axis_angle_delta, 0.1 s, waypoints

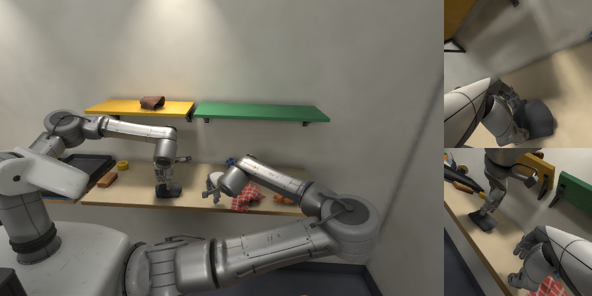R 502 -293 68, 29 11 -95, 89 35 31, 38, tips 14 24 134, 25 78 136, 6 78 135, -11 79 131. L 576 -87 67, 5 2 -100, -87 -48 -5, 52, tips 13 -17 134, 25 -85 135, 7 -85 135, -12 -85 131. Base. Camera -238 -360 622, 91 4 -42, 5 -100 2

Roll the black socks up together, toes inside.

right position: 0.0 0.0 0.0; rotation: -0.14 0.39 -0.91 0.3; gripper: 3.7; thumb: 0.0 0.1 0.0; index: 0.0 0.0 0.0; middle: 0.0 0.0 0.0
left position: 0.1 0.1 -0.1; rotation: 0.92 -0.38 -0.01 0.4; gripper: 5.2; thumb: 0.0 0.0 0.0; index: 0.0 0.0 0.0; middle: 0.0 0.0 0.0; ring: 0.0 0.0 0.0
base: 0.0 0.0 0.0
